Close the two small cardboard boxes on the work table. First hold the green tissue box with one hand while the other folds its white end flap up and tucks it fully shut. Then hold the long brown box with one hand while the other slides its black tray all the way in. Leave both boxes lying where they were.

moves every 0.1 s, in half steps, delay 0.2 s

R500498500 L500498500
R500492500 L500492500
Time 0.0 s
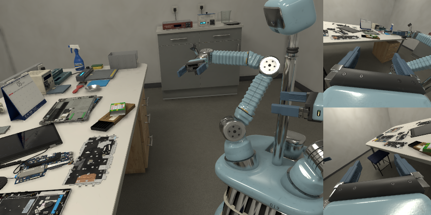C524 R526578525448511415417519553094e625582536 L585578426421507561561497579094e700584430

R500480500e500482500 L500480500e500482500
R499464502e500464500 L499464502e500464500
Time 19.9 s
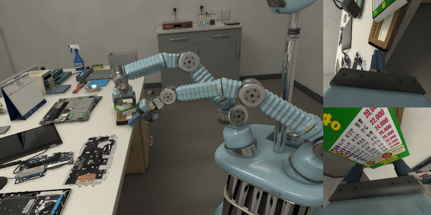C524 R443624550493586551401500487085e527564527 L454622495418556512557579520000e581585468

hold
hold
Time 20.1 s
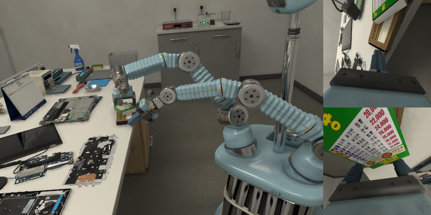C524 R443624550493586551401500487085e527564527 L454622496418556512557579520000e580586469

L501496503
hold
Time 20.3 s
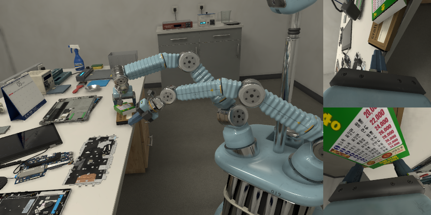C524 R443624550493586551401500487085e527564527 L455622496418556512557580520000e581586469

L502496504
hold
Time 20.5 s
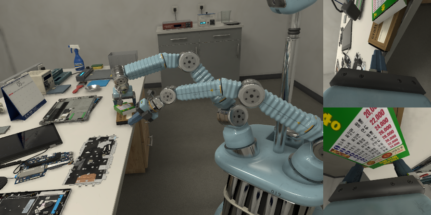C524 R443624550493586551401500488085e527564527 L454622496418556512557580520000e580586469

hold
hold
L505494487
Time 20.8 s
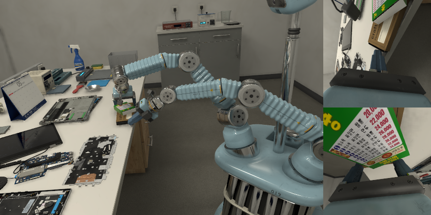C524 R443624550493586551401500488085e527564527 L454622496418556512557580520000e580586469

L508488470
R503494499500508500500 L514480457
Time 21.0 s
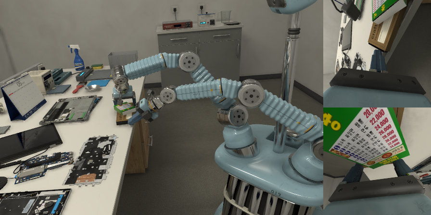C524 R443624550493586551401500487085e527564527 L454622496418556512557580520000e580586469

R504492500498518499500 L521472457500500500510
R506494501498526499500 L524466459500500500507
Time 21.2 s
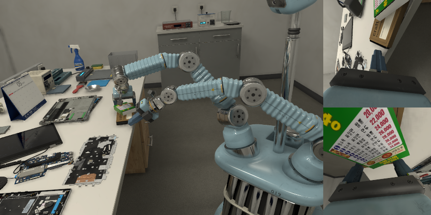C524 R443624550493586551401500488085e527564527 L455621492418556512557580520000e581584467

R509496501500532500500 L527462462500500500536
R507496500500536500500 L528462463
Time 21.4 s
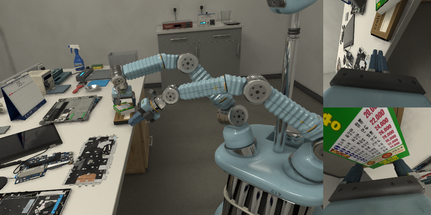C524 R443623550498586551400500496085e525565526 L457618488418556512557580520009e583580464

R508496498500536500500 L530460464500500500540
R507496500500534500500 L528462468500500500540
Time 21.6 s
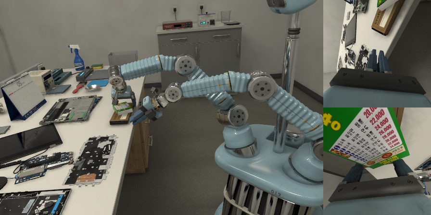C524 R444623550504586551400500508085e523567525 L460614484418556512557580520016e586576462

R507496500500530500500 L525464468500500500540
R504498500500524500500 L522468474500500500540
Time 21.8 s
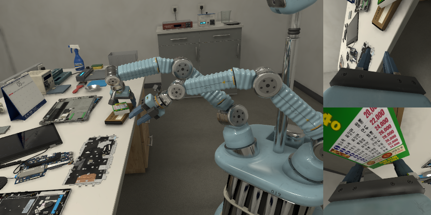C524 R445623550511586550402500521085e519570523 L463611480418556512557580520045e589572459

R503498499500516500500 L519472479500500500527
R503496499500508500500 L512484488
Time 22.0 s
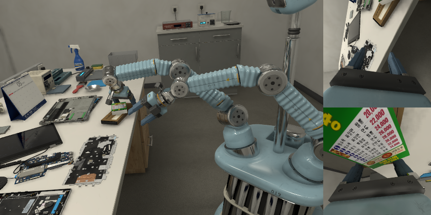C524 R445623550516586549405501531085e516573522 L465607477418556512557580520074e592569457

L506492494
hold
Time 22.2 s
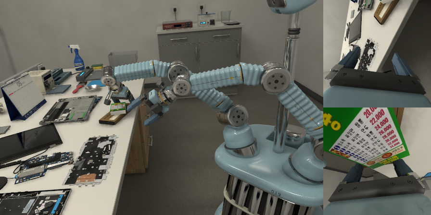C524 R445623550519586548407501536085e515575522 L467605475418556512557580520094e594567455

R503496499
R503496499499500502509
hold
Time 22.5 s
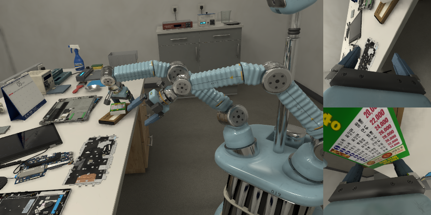C524 R445623550519586548407501536085e514575522 L467605475418556512557580520094e594567454

hold
hold
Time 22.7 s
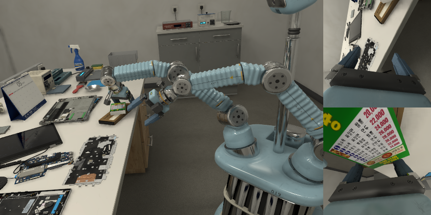C524 R445623550519586548407500536088e514575522 L467605475418556512557580520094e594567454

R503494502
R507478504
R510458506
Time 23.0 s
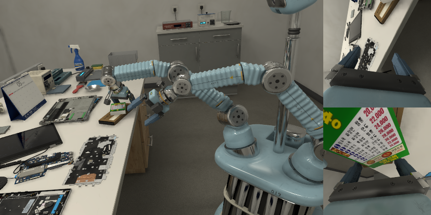C524 R445623550519586548407500536094e515575522 L467605475418556512557580520094e594567454

R519438499502498504500
R528430488502496508500
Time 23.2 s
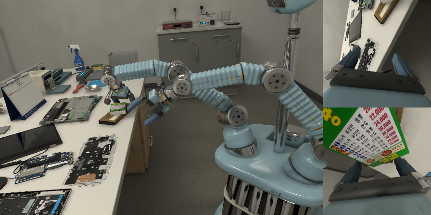C524 R445622550519586548407500536094e515574522 L467605475418556512557580520094e594567454

R537428476503492515500
R540434468505488519500
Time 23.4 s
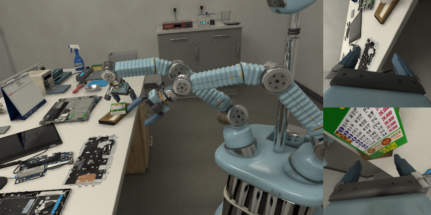C524 R447616550518586548407499536094e517573522 L467605475418556512557580520094e594567454

R539442465505488519500
R532452470504490516500
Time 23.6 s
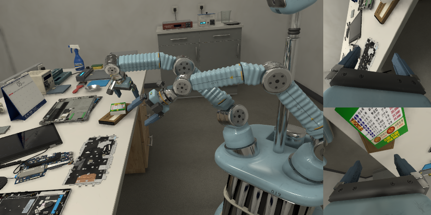C524 R450609548512586549406494533094e523567523 L467605475418556512557580520094e594567454

R520470482501494510500
hold
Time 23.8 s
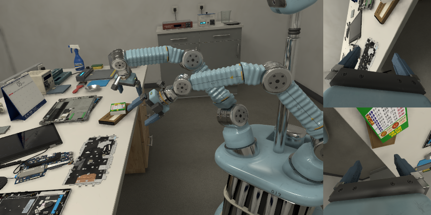C524 R454603545503586551405487529094e532561525 L467605475418556512557580520094e594567454

hold
hold
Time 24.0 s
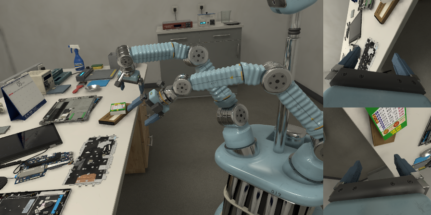C524 R457600542498585552405482526094e536558527 L467605475418556512557580520094e594567454

hold
hold
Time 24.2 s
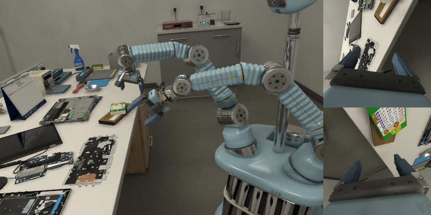C524 R456600542498586552405482526094e536558527 L467605475418556512557580520094e594567454

hold
hold
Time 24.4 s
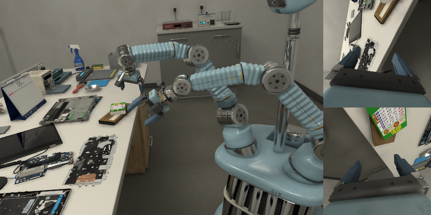C524 R456600542498586552405482526094e536558527 L467605475418556512557580520094e594567454

hold
hold
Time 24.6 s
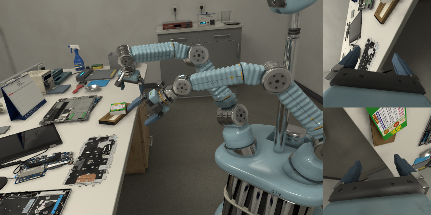C524 R456600542498586552405483526094e536558527 L467605475418556512557580520094e594567454

hold
hold
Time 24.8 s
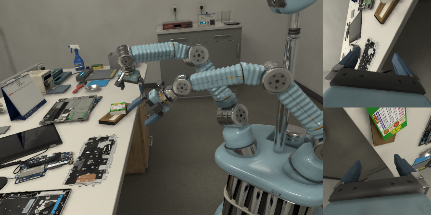C524 R456600542498586552405483526094e536558527 L467605475418556512557580520094e594567454

hold
hold
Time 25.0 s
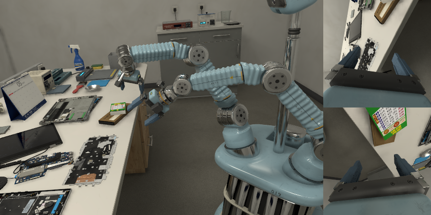C524 R456600542498586552405483526094e536558527 L467605475418556512557580520094e594567454

done
